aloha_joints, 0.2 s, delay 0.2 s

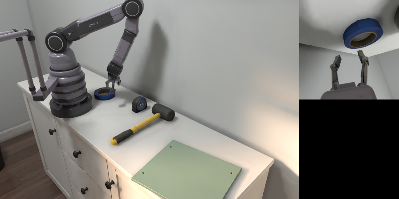R joints 2 64 143 -81 -42 -39, 191 126 69, -22 67 -71, -95 -30 0, 49. Camera 441 -1123 644, -4 88 -47, 100 3 -3
[0.032, 1.109, 2.502, -1.411, -0.740, -0.680, 0.53]

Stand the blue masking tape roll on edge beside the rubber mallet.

[0.011, 1.203, 2.460, -1.338, -0.760, -0.752, 0.53]
